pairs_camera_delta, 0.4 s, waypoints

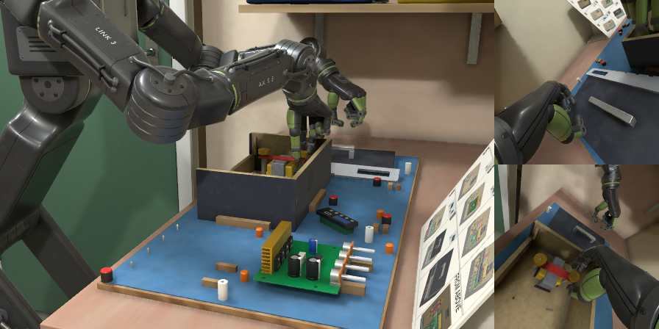R 112 -28 1122, 0 96 29, 42 -26 87, 34, tips 15 22 124, 24 71 125, 6 70 125, -9 40 65, -21 39 58. L 248 -89 1338, 12 98 16, -67 -4 74, 11, tips 18 -28 106, 18 -66 108, 6 -43 74, -10 -40 66, -22 -39 60. Base. Camera 390, -1 -96 -29

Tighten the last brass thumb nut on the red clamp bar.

R: position x=+2 y=-1 z=+0 rotation rx=+0.0 ry=-44.0 rz=-13.9 grip=-11 thumb thumb_x=+0 thumb_y=+6 thumb_z=+0 index index_x=+0 index_y=-6 index_z=+0 middle middle_x=+0 middle_y=-4 middle_z=+0 ring ring_x=+0 ring_y=+0 ring_z=+0 little little_x=+0 little_y=+0 little_z=+1 | L: position x=+0 y=+0 z=+0 grip=+1 thumb thumb_x=+0 thumb_y=+0 thumb_z=+0 index index_x=+0 index_y=+1 index_z=+0 middle middle_x=+0 middle_y=+0 middle_z=+0 ring ring_x=+0 ring_y=+0 ring_z=+0 little little_x=+0 little_y=+0 little_z=+0 | base forward=+0 left=+0 turn_left=+0.0
